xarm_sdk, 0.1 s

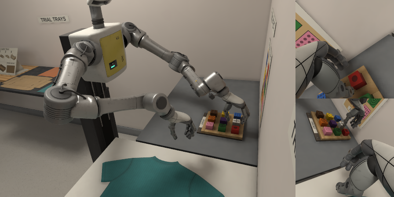R 584 -267 912, -2 1 -100, 76 64 -1, 38, tips 14 24 134, 25 78 136, 7 78 136, -11 79 131. L 792 -27 872, 3 0 -100, -100 -1 -3, 49, tips 13 -18 134, 25 -83 136, 7 -84 136, -11 -84 131. Base. Camera 831 -1017 1528, -41 78 -47, 91 41 -11
right.set_servo_cartesian([583.9, -267.3, 912.0, -179.2, -1.1, 130.1])
right.set_gripper_position(314)
right.move_thumb(14.1, 23.5, 134.1)
right.move_index(25.4, 77.8, 135.8)
right.move_middle(6.9, 78.3, 135.9)
right.move_ring(-11.3, 78.7, 131.2)
left.set_servo_cartesian([791.6, -27.1, 871.9, -178.1, -0.2, -89.6])
left.set_gripper_position(405)
left.move_thumb(13.3, -18.1, 133.9)
left.move_index(25.3, -83.5, 135.5)
left.move_middle(7.0, -83.9, 135.8)
left.move_ring(-11.4, -83.7, 131.5)
base.move(0.0, 0.0, 0.0)

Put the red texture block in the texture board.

right.set_servo_cartesian([583.9, -267.0, 912.2, -179.2, -1.0, 130.1])
right.move_thumb(14.2, 23.8, 134.1)
right.move_index(24.6, 77.7, 135.5)
right.move_middle(7.1, 78.9, 135.9)
right.move_ring(-11.2, 79.1, 131.2)
left.set_servo_cartesian([764.9, -5.9, 887.2, -178.6, -0.1, -90.6])
left.set_gripper_position(406)
left.move_thumb(13.1, -18.2, 133.9)
left.move_ring(-11.3, -83.5, 131.5)
base.move(0.1, 0.0, 0.0)
